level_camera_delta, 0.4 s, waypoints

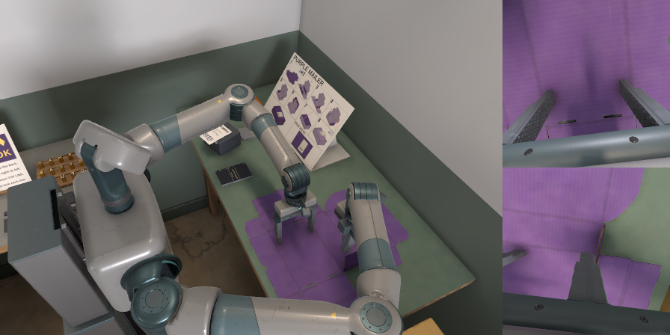R 285 1028 605, 1 100 1, 40 0 -91, 0. L 141 1102 700, 6 99 -13, -91 0 -41, 109. Base. Camera 1118, 0 74 68, 100 1 0

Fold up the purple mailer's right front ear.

R439507411500500501501 L499513500499500501501
